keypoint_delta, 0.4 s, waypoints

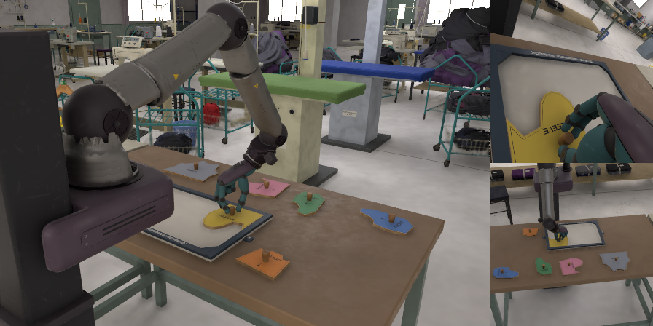R -29 517 1080, -1 100 -3, -99 -2 -15, 16, tips 15 29 124, 24 60 126, 5 59 125, -10 42 56, -21 39 53. Base. Camera 554, 0 33 94, 100 -1 0

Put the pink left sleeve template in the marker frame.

R503474505519501502482501499t500494500i500512500m501512500r500498509l500500503 B500500500
